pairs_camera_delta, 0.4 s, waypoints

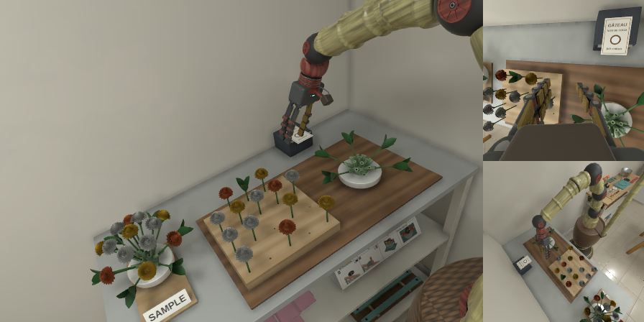R 171 -91 993, -13 75 64, 80 -30 51, 58. Base. Camera 761, -20 -78 -59

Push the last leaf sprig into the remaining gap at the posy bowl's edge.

position x=-117 y=+79 z=-34 rotation rx=+18.0 ry=-21.5 rz=-6.0 | base forward=+0 left=+0 turn_left=+0.0
